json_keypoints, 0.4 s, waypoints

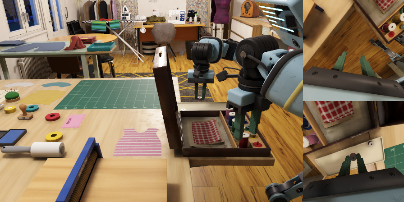R 516 -184 80, 0 -2 -100, 99 -11 1, 20. L 455 300 182, 0 -1 -100, -84 -54 0, 42. Base. Camera 652 885 523, 7 -91 -40, -100 -6 -3
{"right": {"points": [515.9, -181.9, 200.1, 496.7, -182.2, 80.0, 536.0, -186.4, 80.3]}, "left": {"points": [455.2, 301.3, 302.3, 429.0, 283.7, 182.4, 481.5, 317.2, 182.2]}, "base": [0.0, 0.0, 0.000]}

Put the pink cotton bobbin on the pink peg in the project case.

{"right": {"points": [488.1, -167.1, 210.9, 470.5, -162.6, 90.8, 505.2, -176.6, 91.1]}, "left": {"points": [454.8, 300.9, 302.1, 428.6, 283.4, 182.2, 481.2, 316.8, 182.1]}, "base": [-0.1, -0.1, 0.000]}
